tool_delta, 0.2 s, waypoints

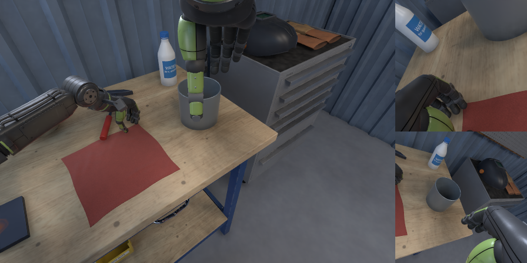R 7 154 256, 0 100 0, 15 0 99, 96, tips 15 -12 123, 21 106 124, 4 106 125, -13 107 122, -28 104 102. L -231 480 540, 1 100 1, -42 2 -91, 33, tips 15 -23 124, 21 -71 125, 4 -70 125, -13 -71 122, -28 -73 109. Camera 501, 0 69 73, 100 0 0

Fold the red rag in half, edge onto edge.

R500499500500500500500 L500500507500500500499t500500500i500500500m500500500r500500500l500500500
